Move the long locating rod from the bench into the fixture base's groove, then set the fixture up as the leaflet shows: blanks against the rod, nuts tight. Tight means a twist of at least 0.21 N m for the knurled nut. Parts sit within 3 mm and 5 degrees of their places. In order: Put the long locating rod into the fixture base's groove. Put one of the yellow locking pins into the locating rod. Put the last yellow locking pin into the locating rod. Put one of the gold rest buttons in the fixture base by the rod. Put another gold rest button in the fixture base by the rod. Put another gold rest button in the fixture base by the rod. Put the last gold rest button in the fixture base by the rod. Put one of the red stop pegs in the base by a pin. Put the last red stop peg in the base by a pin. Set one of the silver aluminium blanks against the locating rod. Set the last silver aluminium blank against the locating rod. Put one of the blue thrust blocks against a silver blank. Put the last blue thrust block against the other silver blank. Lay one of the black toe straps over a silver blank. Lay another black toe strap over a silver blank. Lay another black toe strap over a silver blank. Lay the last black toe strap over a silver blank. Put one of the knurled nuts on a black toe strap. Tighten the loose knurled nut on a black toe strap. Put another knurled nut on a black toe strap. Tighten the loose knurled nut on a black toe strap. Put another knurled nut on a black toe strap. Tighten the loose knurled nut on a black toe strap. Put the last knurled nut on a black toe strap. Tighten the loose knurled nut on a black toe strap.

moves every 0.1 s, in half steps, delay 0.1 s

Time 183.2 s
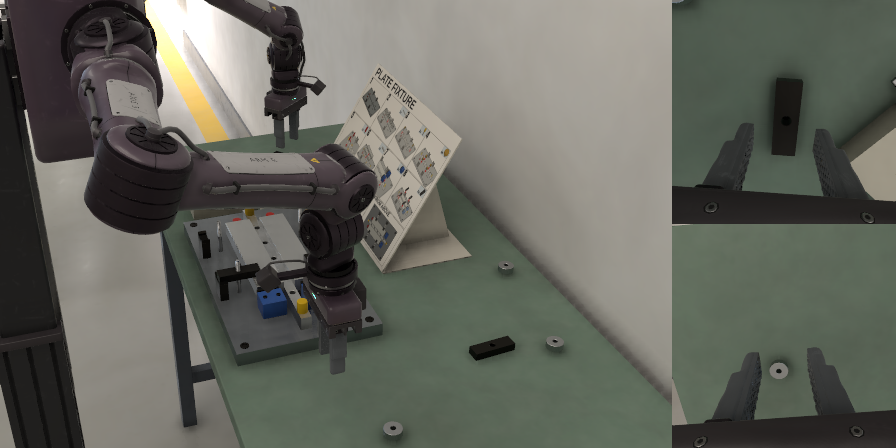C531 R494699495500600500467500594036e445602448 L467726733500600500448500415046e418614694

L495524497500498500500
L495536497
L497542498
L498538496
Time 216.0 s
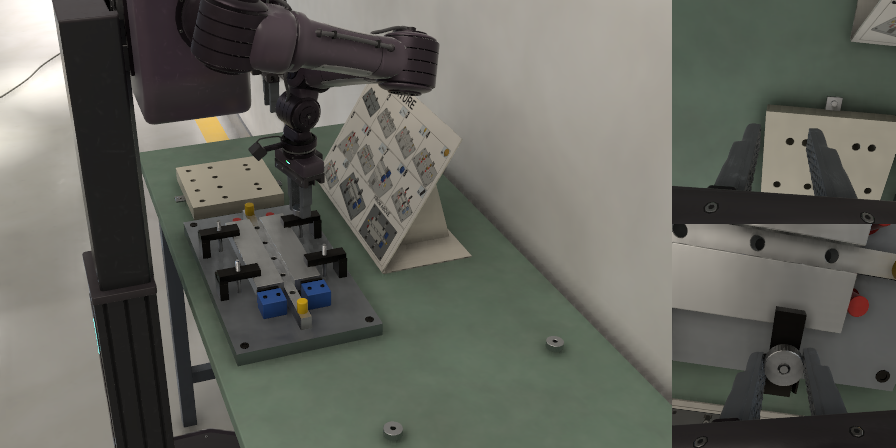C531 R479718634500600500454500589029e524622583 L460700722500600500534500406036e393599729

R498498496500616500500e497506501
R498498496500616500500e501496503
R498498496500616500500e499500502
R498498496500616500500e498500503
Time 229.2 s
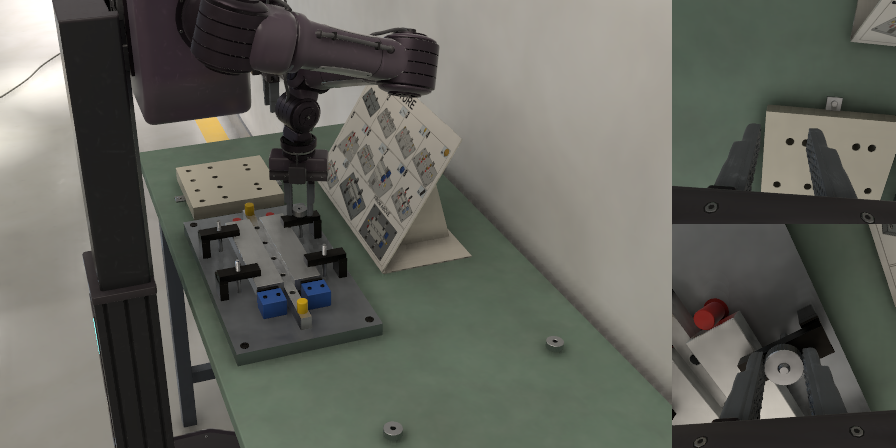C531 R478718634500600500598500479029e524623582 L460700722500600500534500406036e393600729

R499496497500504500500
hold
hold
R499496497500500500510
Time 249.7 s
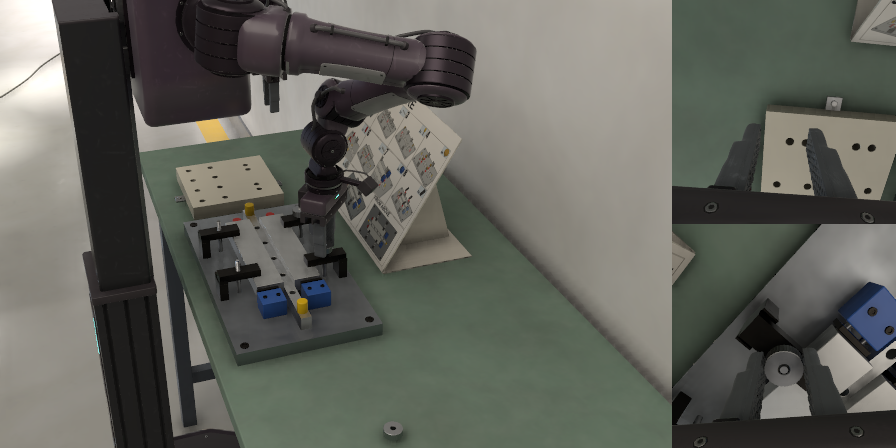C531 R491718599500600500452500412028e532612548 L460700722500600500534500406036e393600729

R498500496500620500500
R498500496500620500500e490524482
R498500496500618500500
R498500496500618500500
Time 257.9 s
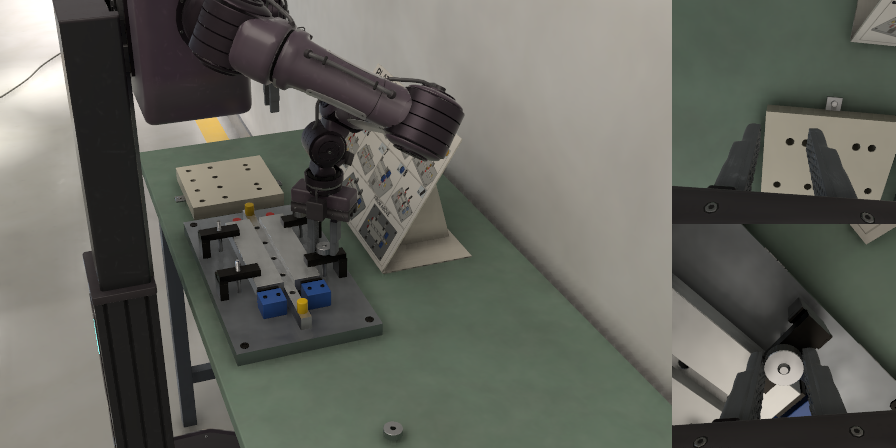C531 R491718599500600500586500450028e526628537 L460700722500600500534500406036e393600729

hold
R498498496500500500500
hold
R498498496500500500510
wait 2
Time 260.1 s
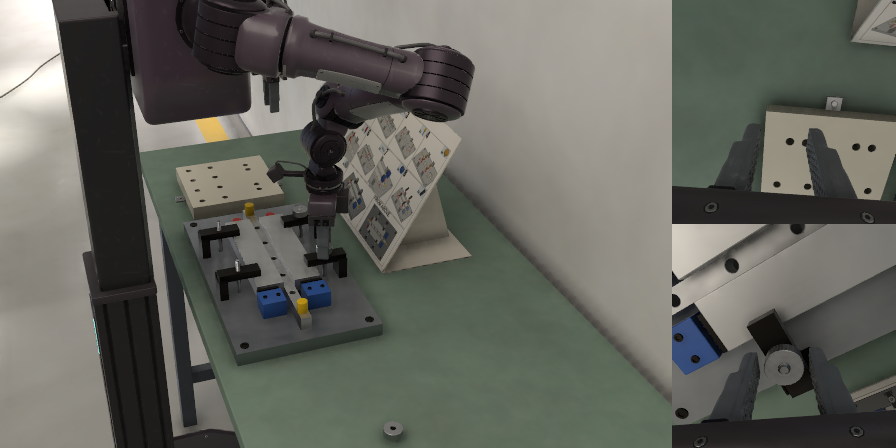C531 R491718599500600500487500599038e532614547 L460700722500600500534500406036e393600729

R499500497500388500500
R498498496500388500500e504472524
R499498497502388501500e502476515
R499500497500388500500e503490507
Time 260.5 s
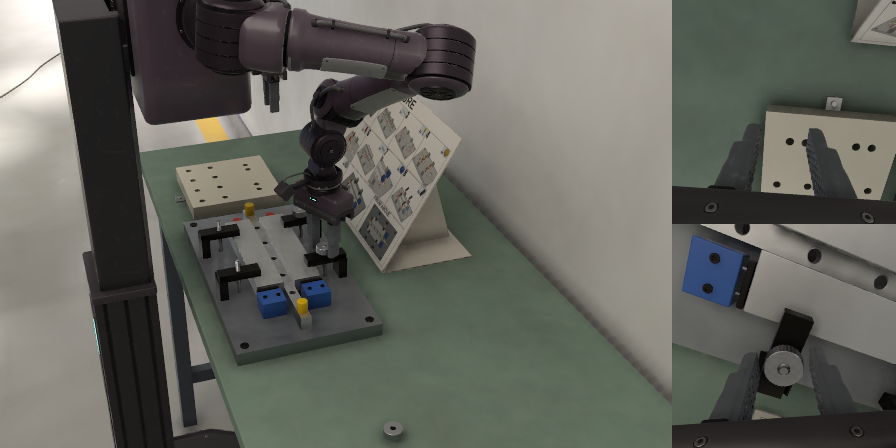C531 R491718599500600500416500555038e533608552 L460700722500600500534500406036e393599729

R499500497500388500500e499504497
R498498499500388500500e502498501
R499498497500386500500e500502496
R498500496500386500500
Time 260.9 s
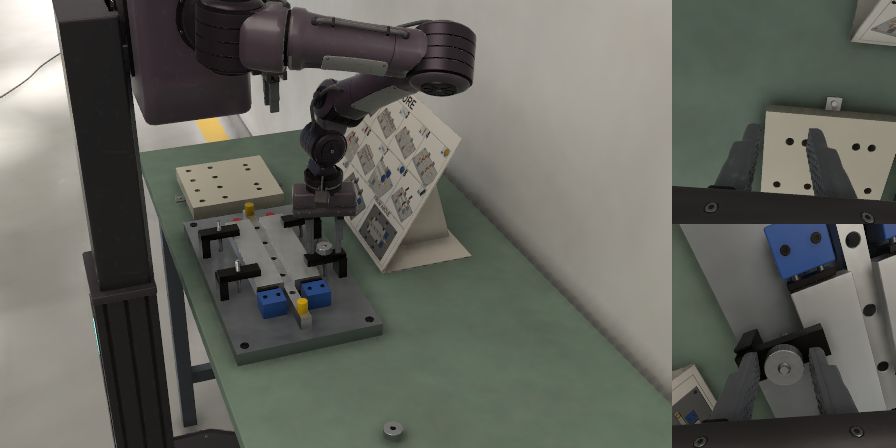C531 R491718599500600500401500483038e533608552 L460700722500600500534500406036e393600729

R499500497500388500500e502496501
R498500499500396500461e502498501
R498500499500436500500
R499498497500478500500
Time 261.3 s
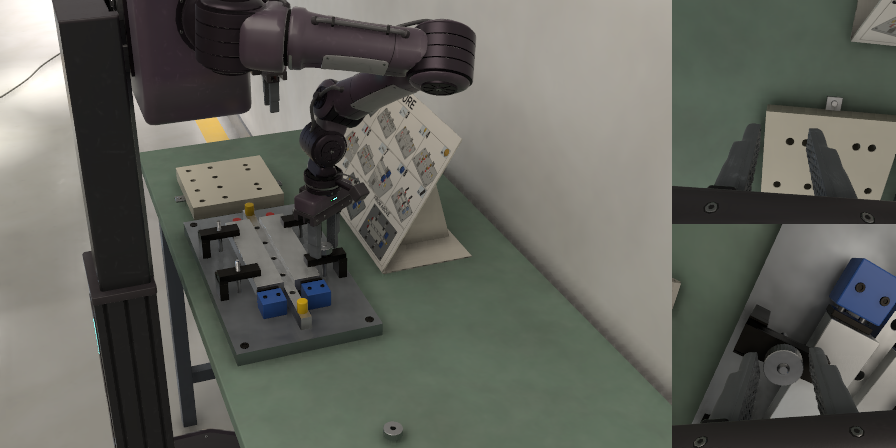C531 R491718599500600500445500417038e533608553 L460700722500600500534500406036e393600729

hold
hold
R499500497500500500500
R499500497500508500500
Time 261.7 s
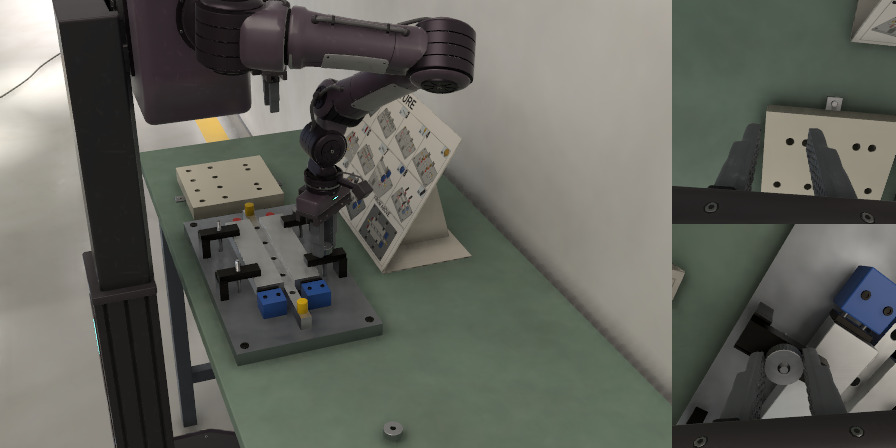C531 R491718599500600500446500416028e533608553 L460700722500600500534500406036e393600729

R499500497500548500500
R499500497500590500500
R499500497500608500500
R499500497500612500500
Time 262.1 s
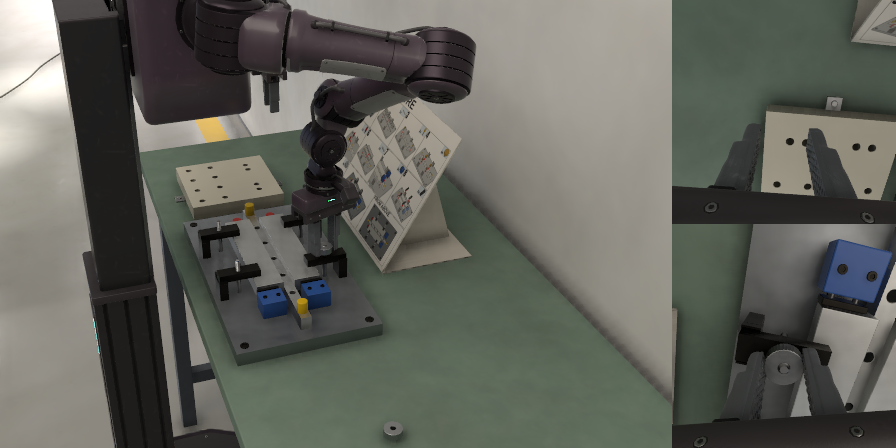C531 R491718599500600500409500458028e532612549 L460700722500600500534500406036e393600729

R498500496500612500500
R498500496500612500500
R498500496500612500500
R498498496501612498500e491524483
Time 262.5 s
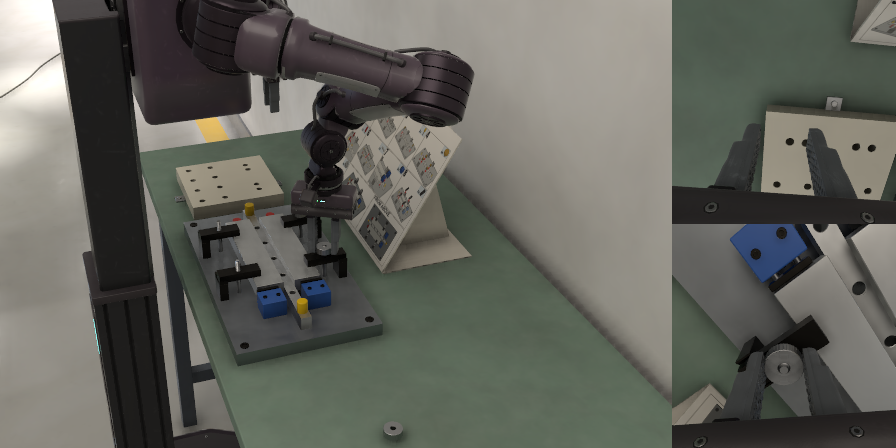C531 R491718599500600500409500541028e530619544 L460700722500600500534500406036e393600729

R498498496501614498500
R498498496500612500500
R498498496500612500500e493518489
R498498496500612500500
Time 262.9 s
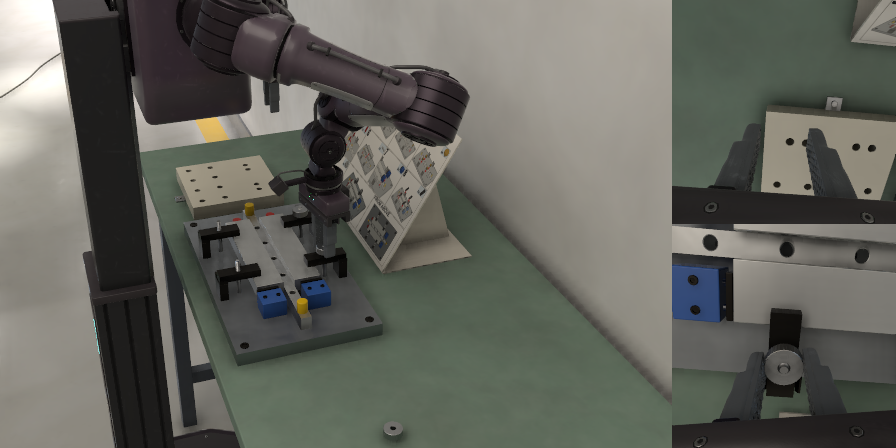C531 R491718599500600500471500596028e528624540 L460700722500600500534500406036e393600729

R498498496500612500500
R498498496500614500500e498506496
R498498496500614500500e502496504
R498498496500612500500
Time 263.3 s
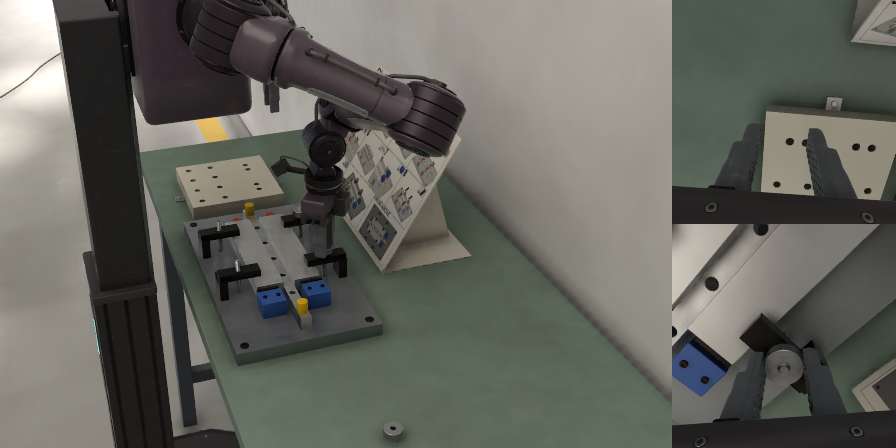C531 R491718599500600500554500584028e527626539 L460700722500600500534500406036e393600729

R498498496500612500500e502496501
R498498496500612500500e502496504
R498498496500612500500e502498501
R499498497500612500500e502496504
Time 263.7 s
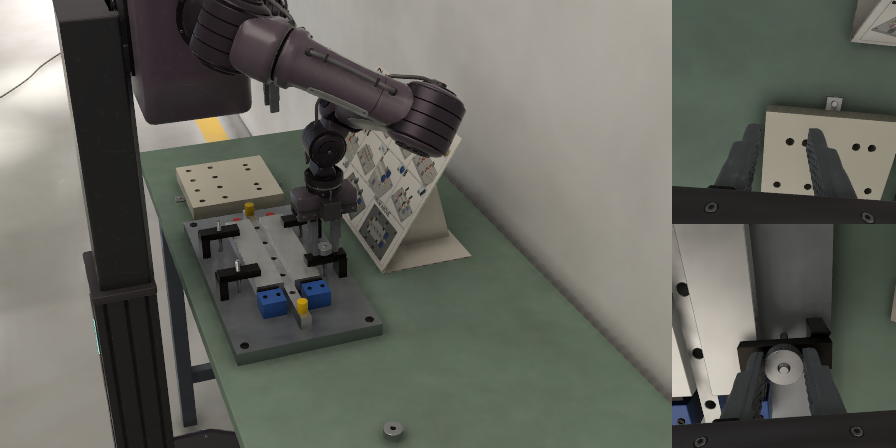C531 R491718599500600500597500525028e527626538 L460700722500600500534500406036e393599729

R499498497500614500500
R499498497500606500500e494512494
R499498497500566500500
hold
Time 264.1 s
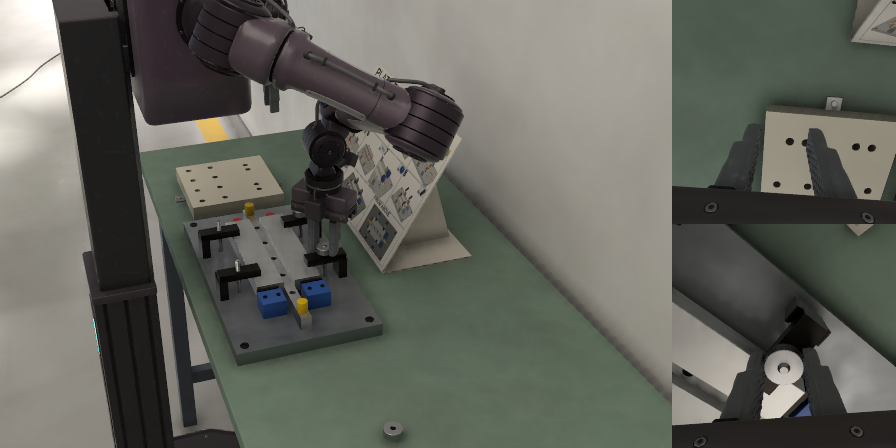C531 R491718599500600500586500449028e526628537 L460700722500600500534500406036e393600729

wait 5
R500498496
hold
hold
R500498496500500500510
hold
hold
hold
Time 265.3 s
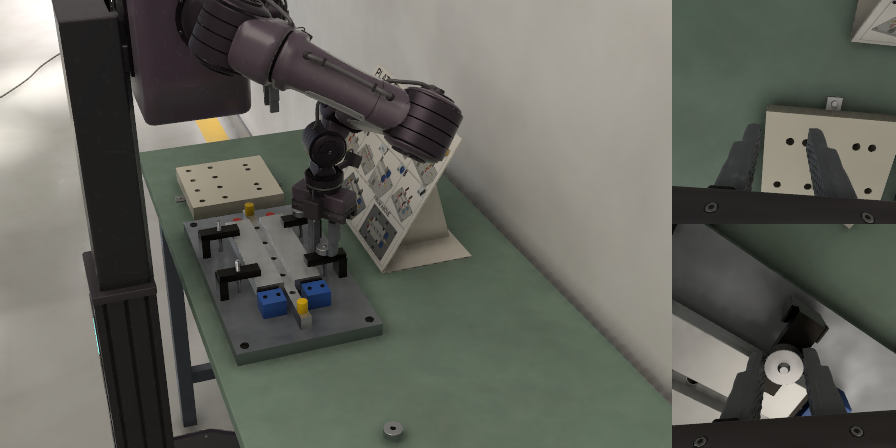C531 R491718599500600500584500446028e526628537 L460700722500600500534500406036e393600729

hold
hold
R498498499500476500500
R498498499500430500500
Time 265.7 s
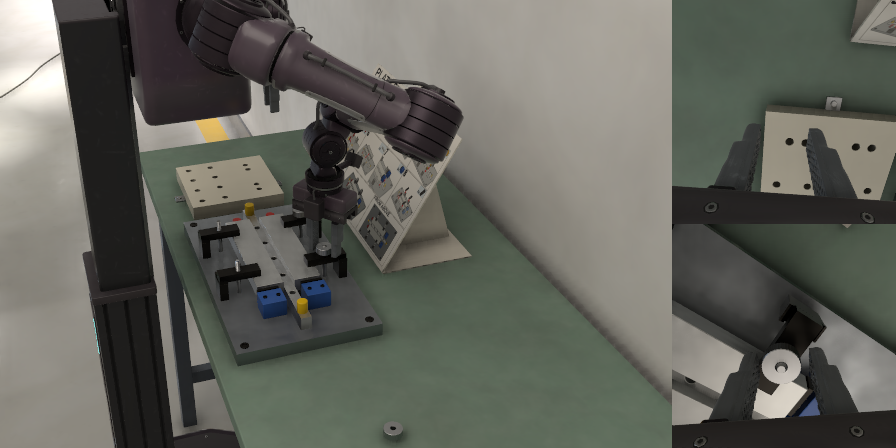C531 R491718598500600500584500446038e526628537 L460700722500600500533500406036e393600729

R498500499500398500500e512480512
R497500498500388500500
R499498497502388501500
R498498496502388501500e511474513
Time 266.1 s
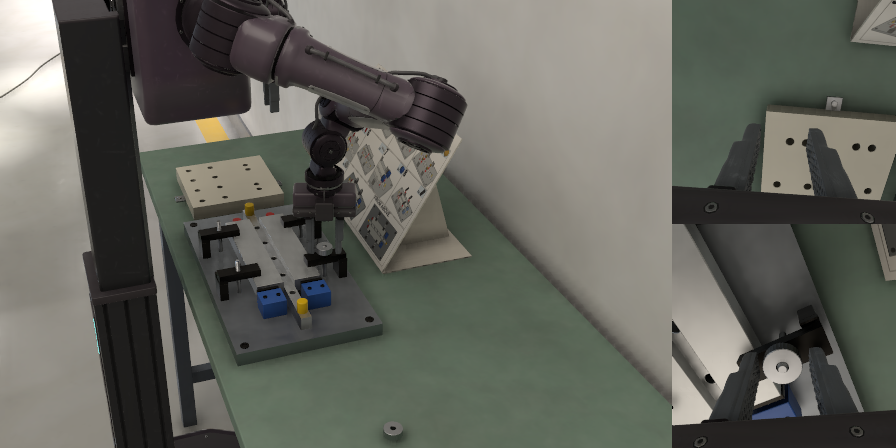C531 R491718599500600499598500521038e528623540 L460700722500600500534500406036e393600729

R499500497501388498500
R499500497501386498500
R498498499500386500500
R497498498500388500500e510472522
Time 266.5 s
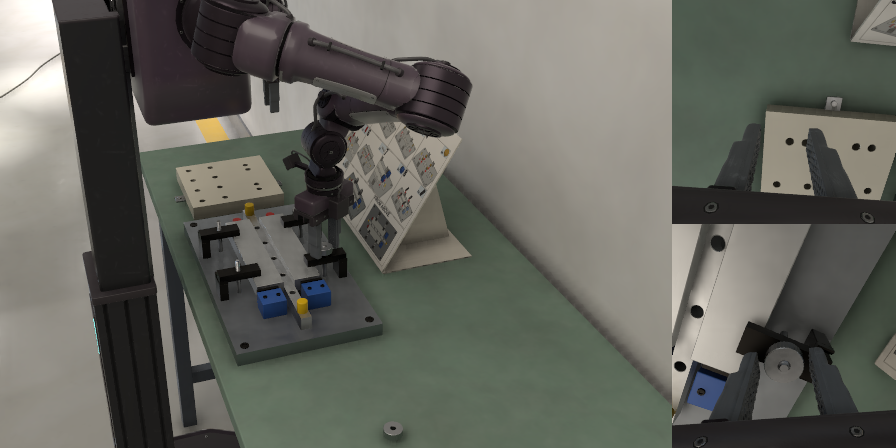C531 R491718598500600500548500588038e530618544 L460700722500600500534500406036e393600729

R499498497500388500500
R499500497500388500500
R499500497500388500500e506472525
R499498497500388500500
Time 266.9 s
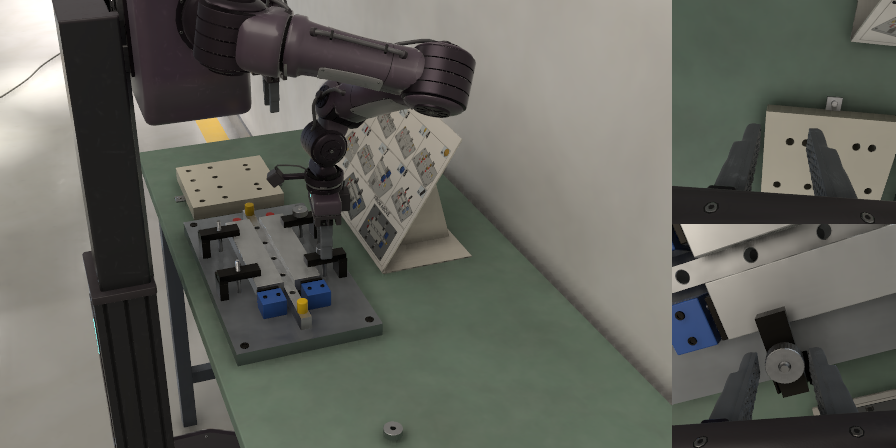C531 R491718598500600500466500594038e532612549 L460700722500600500534500406036e393600729

R499498497500388500500
R499500497500388500500e504486509
R499500497502386501500
R498500496502388501500e498498499
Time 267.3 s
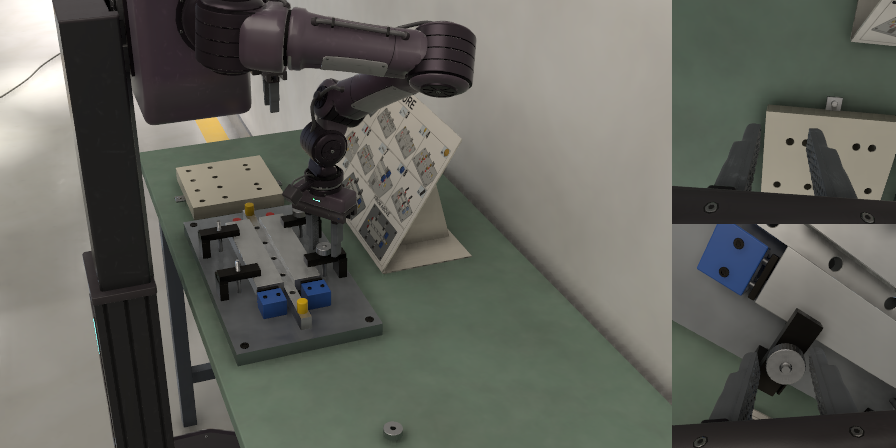C531 R491718599500600500407500536038e533608552 L460700722500600500534500406036e393600729

R498498499500388500500e500502500
R499498497500388500500e498506496
R498498499500388500500e501500498
R498500496500388500500e501500498
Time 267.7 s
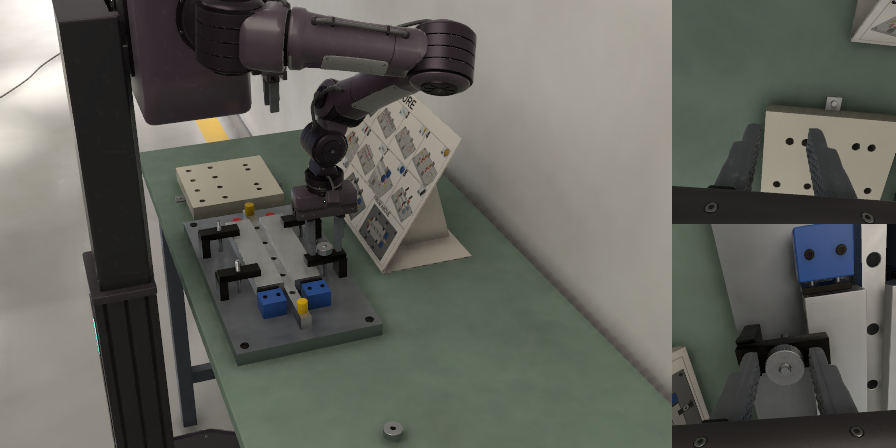C531 R491718598500600500412500453038e533608551 L460700722500600500534500406036e393599729

R499500497500412500461
R499500497500458500500
hold
hold
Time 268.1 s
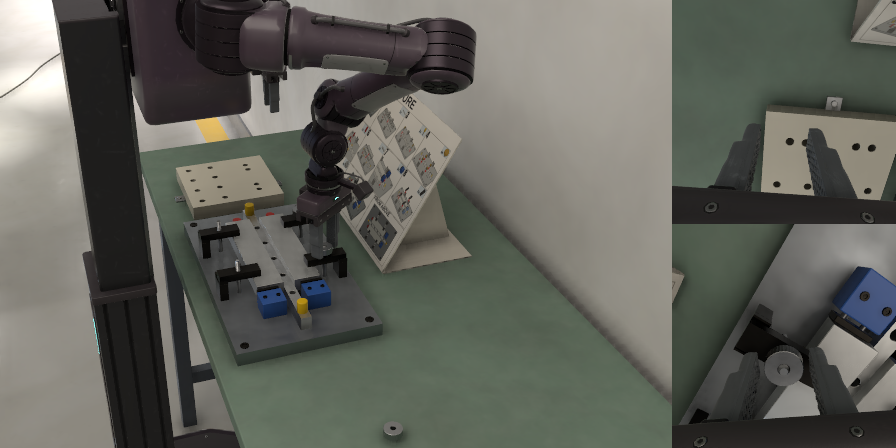C531 R491718598500600500446500416038e533608552 L460700722500600500534500406036e393600729

hold
hold
R498498496500526500500
R498498496500574500500
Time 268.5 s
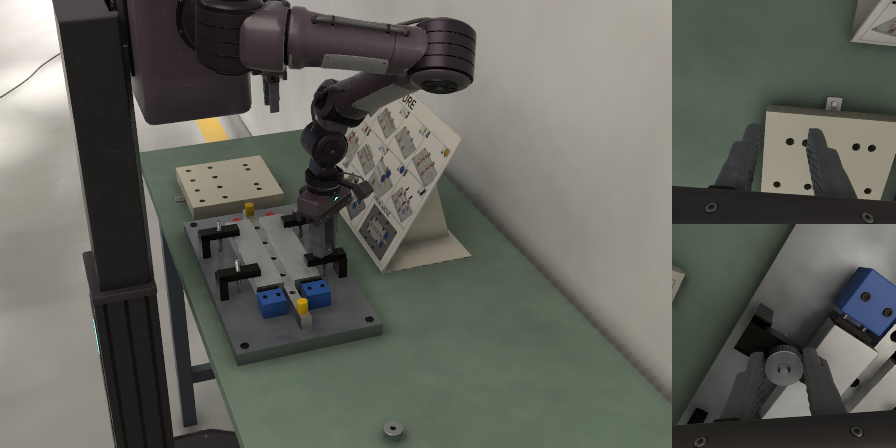C531 R491718599500600500446500416028e533608552 L460700722500600500534500406036e393600729

R499498497500606500500
R499498497500616500500
R499498497500618500500
R499498497500618500500
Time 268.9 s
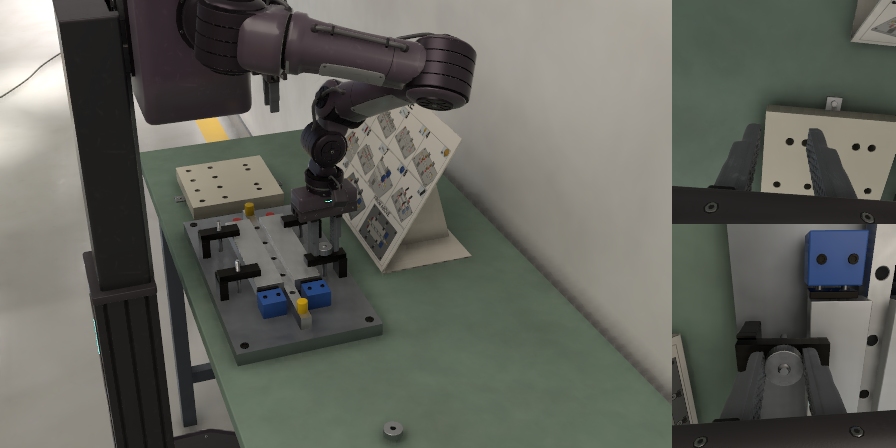C531 R491718598500600500404500471028e532613547 L460700722500600500534500406036e393600729

R501498498501618498500
R501498498501618498500
R501498498500618500500
R501498498500618500500e492520486
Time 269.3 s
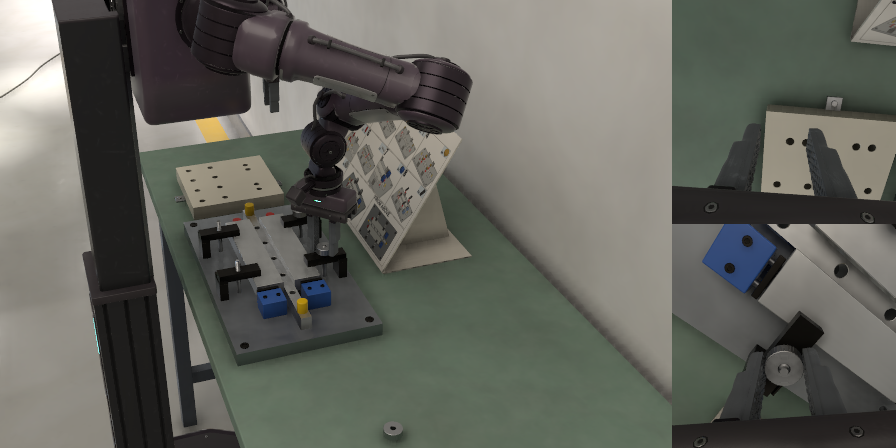C531 R491718598500600500417500556028e530620542 L460700722500600500534500406036e393600729

R502498497501618498500
R502498497501618498500
R502498497498618499500
R502498497498618499500e501502503
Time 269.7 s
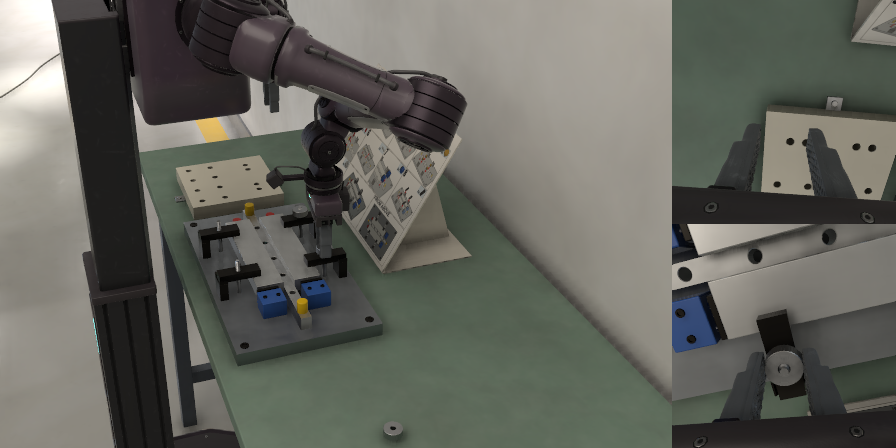C531 R490718599500600500504500600028e527627538 L460700722500600500534499406036e393600729

R502498497501618498500e502494504
R502498497500618500500e502496501
R501498494500618500500e501496503
R500498496498616499500
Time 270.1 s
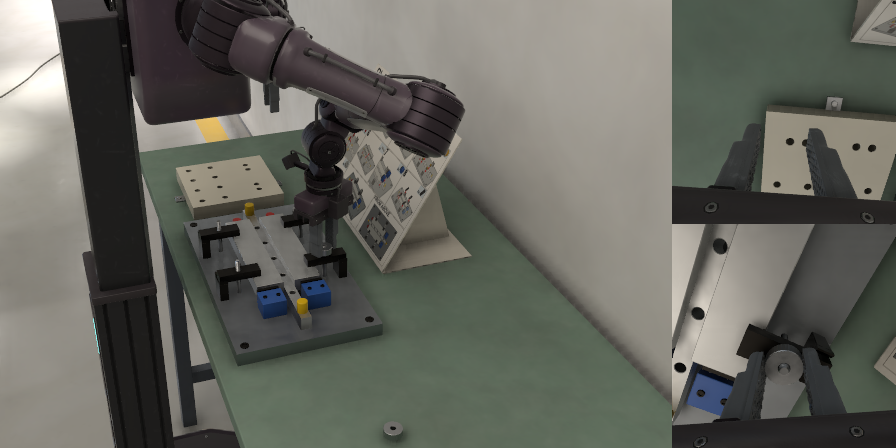C531 R491718599499600500580500560028e527626538 L460700722500600500534500406036e393600729

R499498497500618500500e501496505
R499498497500618500500e502494504
R499498497500620500500
R501498498500622500500
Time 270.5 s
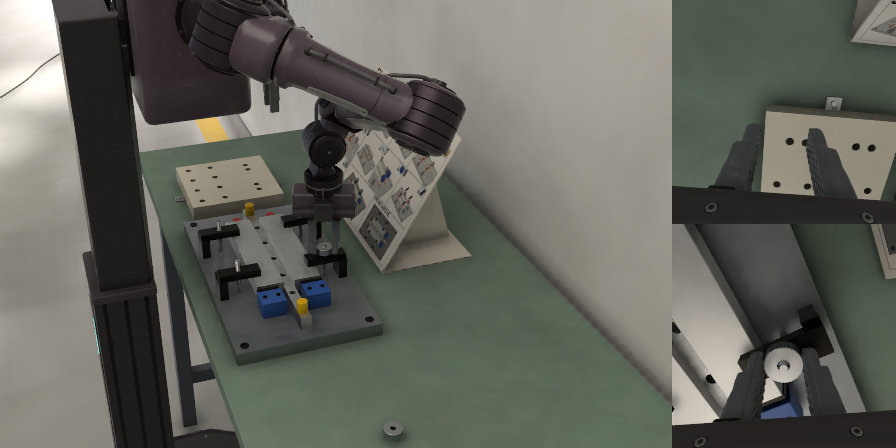C531 R491718598500600500597500477030e526627537 L460700722500600500534500406036e393599729

R501498498500594500500e495512492
R502500497500544500500
R502500497500512500500
hold
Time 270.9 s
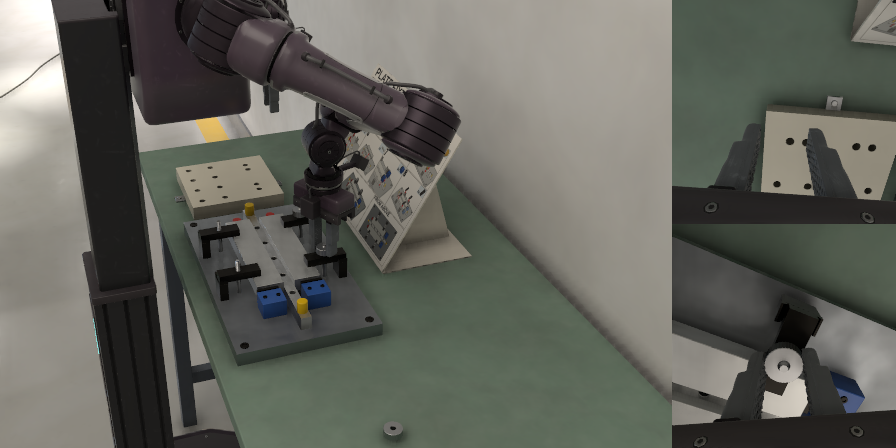C531 R491718599499600500572500430027e525629536 L460700722500600500534500406036e393600729

hold
R502500497501502498515
hold
hold
hold
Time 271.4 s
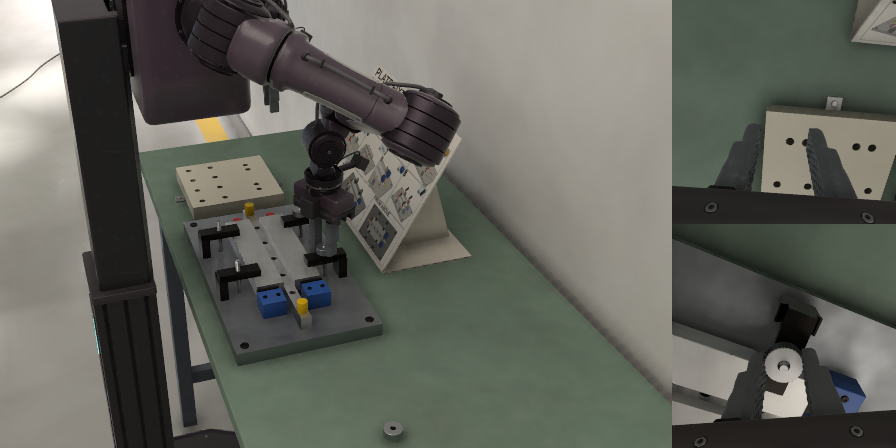C531 R491718599500600500572500430027e525629536 L460700722500600500534500406036e393600729

hold
hold
R497492498 L504502500500490500512
R498478496e513474510 L516508505500474500500
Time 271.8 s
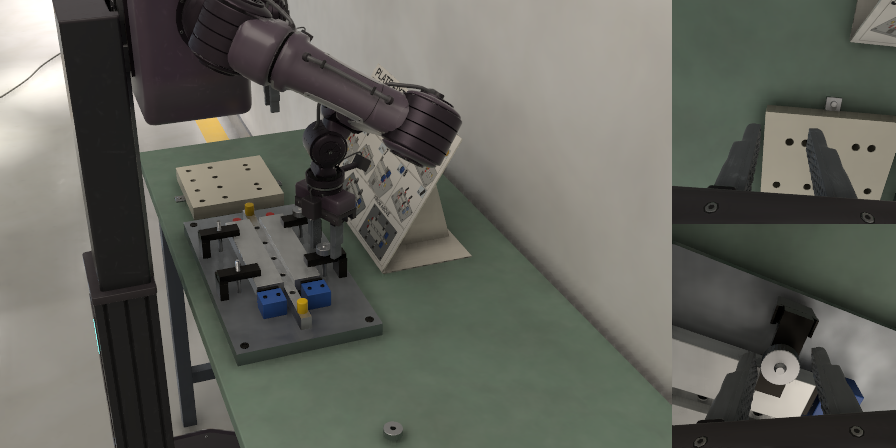C531 R491718598500600500571500429042e525628536 L460700722500600500534500406036e394600729

R508464479e513456489 L535518512500454500500
R523458453e497460442 L553530520500430500500
R536464428e478464405 L564534522500414500500
R543476412 L567534521502408501500
